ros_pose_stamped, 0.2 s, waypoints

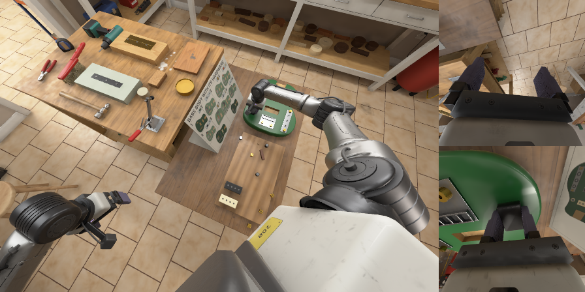R 452 -529 53, 0 0 -100, 90 43 0, 35. L 399 239 314, 0 0 -100, 0 100 0, 94. Base. Camera 201 -36 808, 26 -23 -94, -66 -75 0
right_pose: {position: {x: 0.4516, y: -0.5288, z: 0.0530}, orientation: {x: 0.536, y: 0.844, z: -0.001, w: 0.001}}
right_gripper: {position: 0.0351}
left_pose: {position: {x: 0.3995, y: 0.2390, z: 0.3141}, orientation: {x: 0.000, y: -1.000, z: 0.000, w: 0.000}}
left_gripper: {position: 0.0940}
base: {forward: 0.0000, left: 0.0000, turn_left: 0.000}

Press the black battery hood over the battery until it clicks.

right_pose: {position: {x: 0.4508, y: -0.5281, z: 0.0420}, orientation: {x: 0.536, y: 0.844, z: -0.001, w: 0.001}}
right_gripper: {position: 0.0000}
left_pose: {position: {x: 0.3999, y: 0.2397, z: 0.3147}, orientation: {x: 0.000, y: -1.000, z: 0.000, w: 0.000}}
